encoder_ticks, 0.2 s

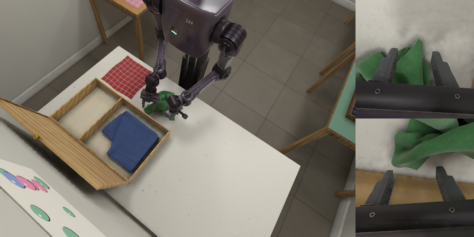R joints -20 0 -33 104 32 -61 -20, 370 -39 53, 36 11 -93, -30 95 0, 60. L joints -18 1 -12 107 -19 -95 -69, 320 128 57, -10 0 -99, 98 -18 -10, 48. Torso joints 861. Base. Camera 812 393 1208, -39 -18 -90, -58 81 9
1818,2051,1673,3231,2412,1358,1821,60,1846,2057,1912,3261,1833,966,1259,48,861,0,0,2048

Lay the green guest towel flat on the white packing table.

1819,2048,1677,3225,2406,1362,1823,60,1849,2058,1911,3254,1833,970,1259,48,861,0,0,2048
